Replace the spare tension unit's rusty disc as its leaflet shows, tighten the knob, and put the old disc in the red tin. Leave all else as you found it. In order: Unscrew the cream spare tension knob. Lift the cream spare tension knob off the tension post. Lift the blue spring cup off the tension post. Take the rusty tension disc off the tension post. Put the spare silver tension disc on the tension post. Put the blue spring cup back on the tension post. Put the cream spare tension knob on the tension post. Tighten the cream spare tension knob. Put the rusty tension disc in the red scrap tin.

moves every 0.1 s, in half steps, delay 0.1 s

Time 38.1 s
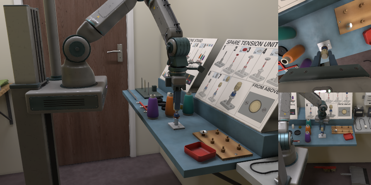C515 R532574467500600500510500400025e499453520

R501500502502388499500
R502500504502388499500
R500500504502386499500
R500500504502386499500
R500500504502388499500
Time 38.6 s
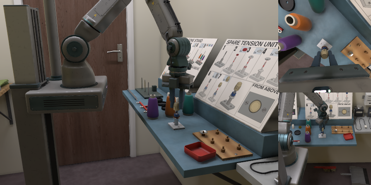C515 R532574467500600499590500457025e494448509

R500500504502388499500
R498500505502386499500
R498500505503386501500
R498500505503388501500
R497500503503388501500
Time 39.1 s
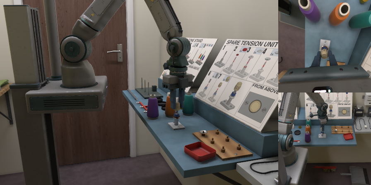C515 R533574467500600499584500555025e490444499

R495500504503388501500
R495500504503388501500
R495500504503388501500
R495500504503386501500
R494500502503386501500e486500467
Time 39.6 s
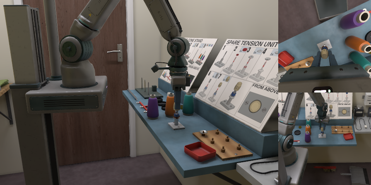C515 R533574467501600499497501600025e487443489

R494500502501388502500
R494500502501388502500
R496500502501388502500
R496500500501388502500
R496500500501388502500
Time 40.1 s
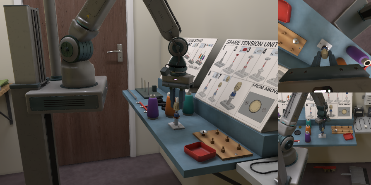C515 R533574467501600500413501549025e483443480

R496500500501388502500
R497498499501388502500
R497498499500388500500
R497496499500388500500
R498496501500388500500
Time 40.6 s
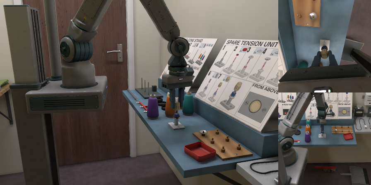C515 R532573467500600500413500451025e479445470

R500498500500388500500
R500498500500396500500
R500498500500434500500
R500500500500474500500
R500500500
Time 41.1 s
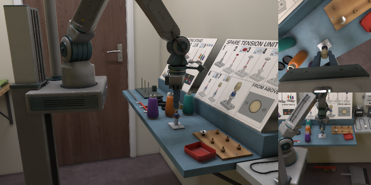C515 R532573467500600500475500403025e475447460

hold
hold
R500494500
R500488500
R500484500
R501482497502506499500
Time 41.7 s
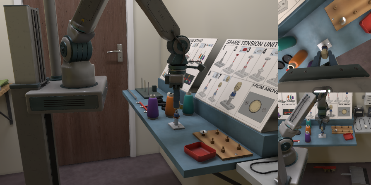C515 R532572467500600500475500403025e475447460

R510472483502542499500
R519466466500580500500
R527470454501600502500
R532482446501604502500
R534492441498604501500
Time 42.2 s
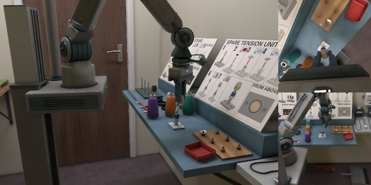C515 R536565461500600500433501425025e473444463

R534498441498602501500
R535500443498602501500
R534504441500604500500
R534508441500604500500
R532512441498602501500
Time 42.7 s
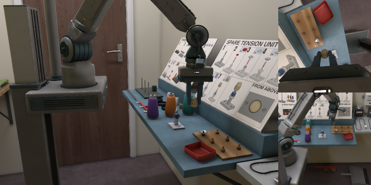C515 R545564446500600500401500511025e481448464

R532516441498602501500
R531522444500604500500
R531530449500604500500
R527538454498596501500
R518548469498562501500
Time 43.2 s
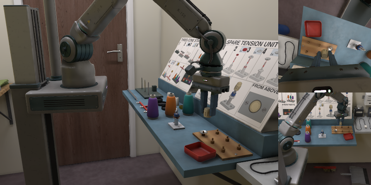C515 R553569431500600501451499587025e491458464

R508554484
R502548495
R500534500
R498520501
R500510500
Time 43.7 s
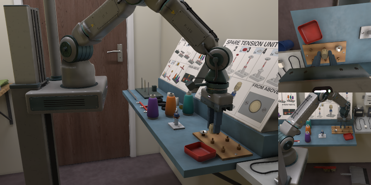C515 R556581427499600500476500597025e498467462

hold
R500502500
hold
hold
R503504501
R503512501502502499500
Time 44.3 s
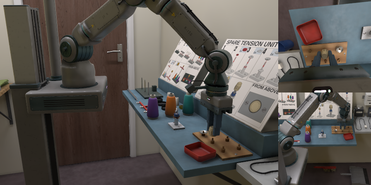C515 R556582426500600500476500597025e498468462

R503520501
R500522500
R500518500
R500512500
hold
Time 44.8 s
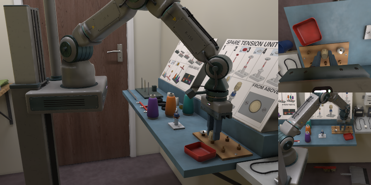C515 R556587427500600501477499597025e499471461

hold
R500502500500500500513
hold
hold
hold
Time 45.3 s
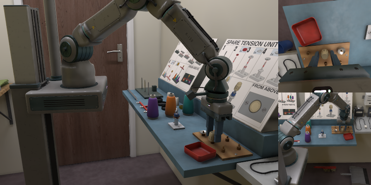C515 R556588427500600501477499597038e499471461

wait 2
R500488500
R500476500
R500462500
R497456503500500500496
R488446518
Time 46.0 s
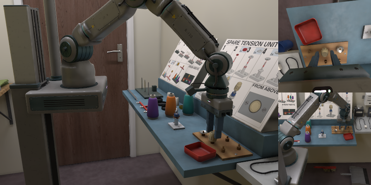C515 R556583427500600501477499597038e498469461

R474444537
R462448555
R455456564
R451466570
R450472572
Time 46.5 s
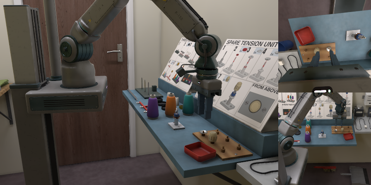C515 R549570437500600500477500597034e490454469

R451478576
R451482576
R452490578
R454500577500498500500
R468518565
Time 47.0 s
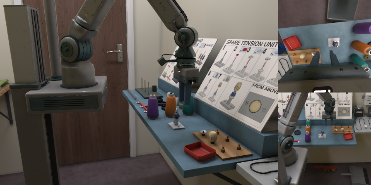C515 R536565456501600500477500597034e481441480

R485532547
R499536524501500502500
R506528508
R507518501
R504510500
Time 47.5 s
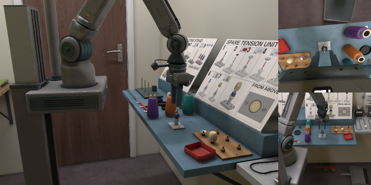C515 R532571467500600500476500597034e483441484

R502504499
hold
hold
R500510500
R500520500
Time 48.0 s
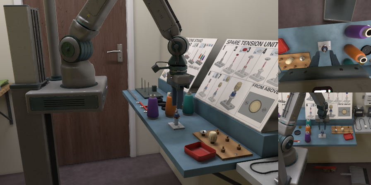C515 R532573467500600500476500597034e484442484

R500526500
R500526500
R500524500
R500524500
R500518500
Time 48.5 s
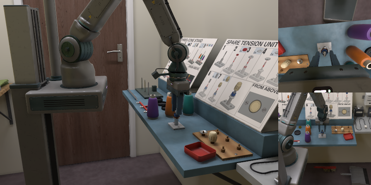C515 R532579467500600500476500597034e488446482

R500510500
R500504500
hold
hold
R500500500500500500466
hold
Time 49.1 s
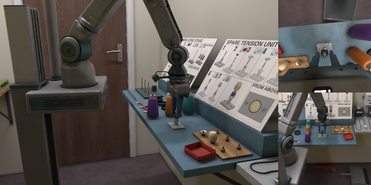C515 R533581467500600500476500597034e490447482

hold
hold
R500498500
R500492500
R500486500
R500484500
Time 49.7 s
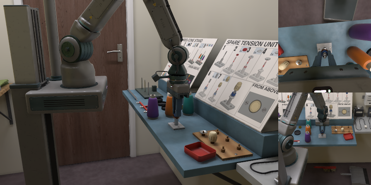C515 R533581467500600500476500597020e489447482

R500484500
R500484500
R500486500
R500490500
R500494500
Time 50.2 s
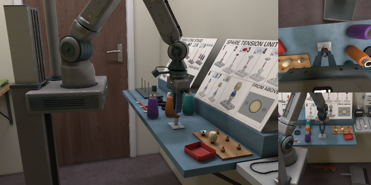C515 R532577467500600500476500597020e487445483

R500496500
hold
hold
hold
R500488500
R500476500
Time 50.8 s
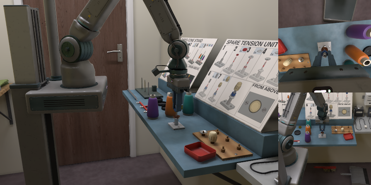C515 R533576467500600500476500597020e486444483

R498470501
R503472497
R524470484
R547468468
R569478452
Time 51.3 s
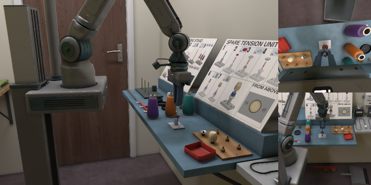C515 R534569466500600500476500597020e483441484

R582490443
R588502440
R585512439
R581528443
R572544449
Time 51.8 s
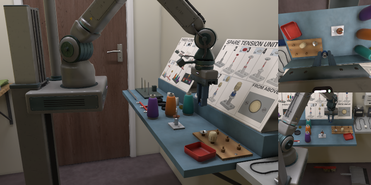C515 R555567452500600501476499597020e493452477

R547556468
R522558485
R506548498
R500534500
R498520501
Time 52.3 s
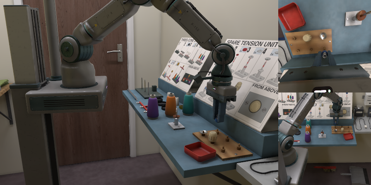C515 R566579444500600500476500597020e502467471

R498512501
hold
hold
hold
R502504499
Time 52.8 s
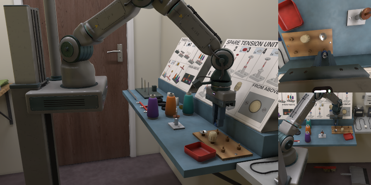C515 R566583444500600500476500597020e503468471

R503512501
R501520502
R500524500
R500520500
R500512500
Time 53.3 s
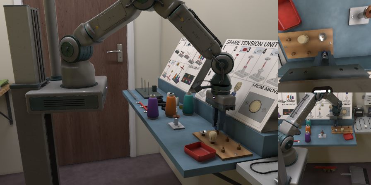C515 R566587444500600500476500597020e504470471

hold
hold
R500502500500500500514
hold
hold
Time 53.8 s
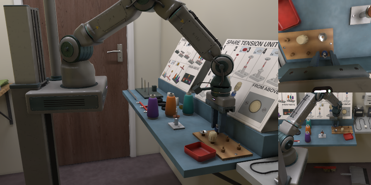C515 R566588444500600500476500597034e505471470

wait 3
R500488500
R500474500
R500464500
R496460502500500500504
R482450509
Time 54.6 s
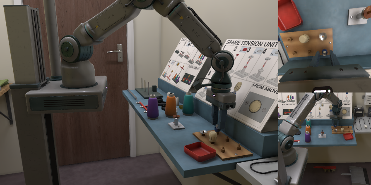C515 R566583444500600500476500597034e504469471

R463442521
R441442535
R426448546
R417458551
R414466555
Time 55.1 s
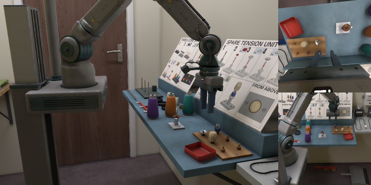C515 R555570451501600500476500597038e493453476

R411478556
R415492556
R437512547
R464530534
R488536518
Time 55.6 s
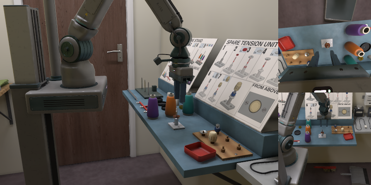C515 R533566465501600500476500597038e480440484

R500530506
R506518500
R506510500
hold
R500502500
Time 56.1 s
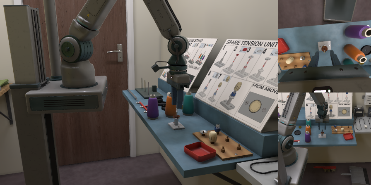C515 R533572467500600500476500597038e484442484

hold
hold
R499512498505500502500
R499524498512500504500
R499536498517500504500
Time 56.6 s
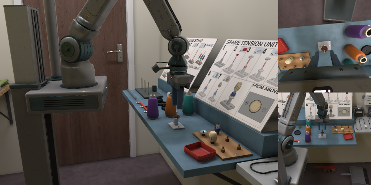C515 R533573467500600501476499597038e485443483

R501542502517500504500
R499540503
R499532503
R500520500
R500510500
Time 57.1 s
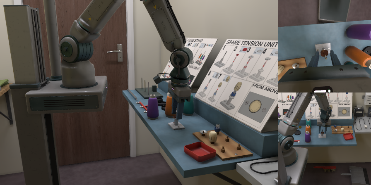C515 R532583467497599512476488596038e489450474

hold
hold
R500500500500500500487
hold
hold
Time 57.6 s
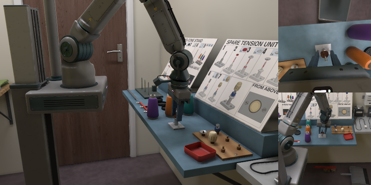C515 R532584467497599511476488596036e490451474

hold
R500500500500500500507
hold
R500500500497500499500
R500496500488500496500
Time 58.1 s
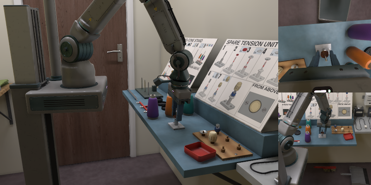C515 R532584467497599512476488596034e490451474

R500492500478500494500
R498492501481500497500
R500494500
hold
R500498500
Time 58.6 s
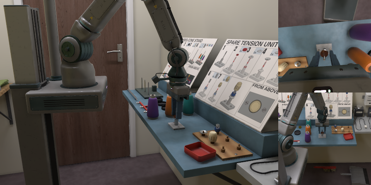C515 R532583467500600500476500597034e491449482

R499498503500500500466
hold
hold
R500500500
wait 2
R500488500
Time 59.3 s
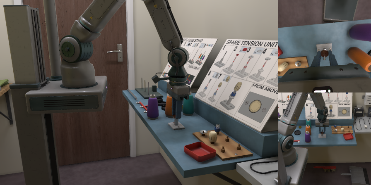C515 R532583467500600500476500597026e491448482

R500476500
R500466500
R500460500
R500458500
R500460496
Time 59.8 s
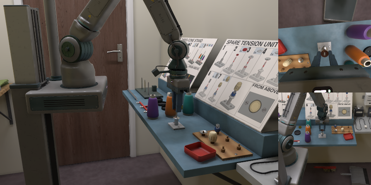C515 R532575467500600500476500597026e487444484

R508472471
R514486445
R517502430
R517514430
R515526436
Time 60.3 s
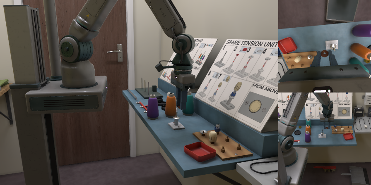C515 R535571456499600500476500597026e484444480

R514538440
R512548454
R508552471
R503546486
R500534496
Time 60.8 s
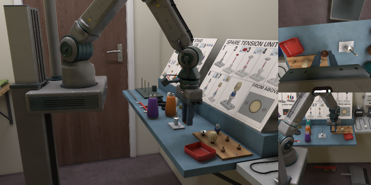C515 R538582444499600500476500597026e490453470

R500520500
R501510502
R500504500
hold
hold
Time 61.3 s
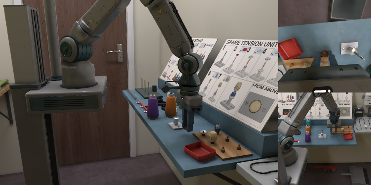C515 R538586444500600500476500597026e493457469

hold
R501508502
R500516500
R500520500
R500520500
R500520500
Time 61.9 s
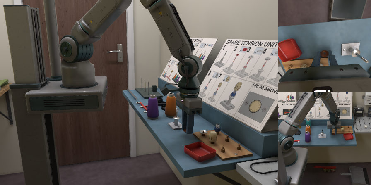C515 R538589444499600500476500597026e494458468

R500518500
R500514500
R500508500
R500504500
hold
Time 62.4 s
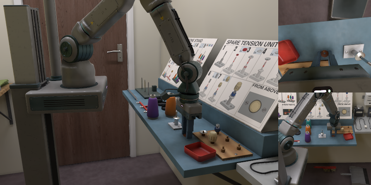C515 R538593444499600500476500597026e496461467

hold
R500500500500500500512
hold
hold
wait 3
R500488500
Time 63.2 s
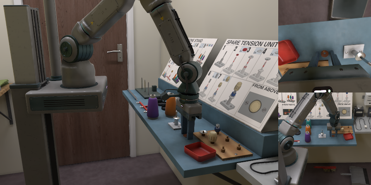C515 R538593444500600500476500597038e496461467

R502474499
R510456498
R520446496
R538446493
R550460490
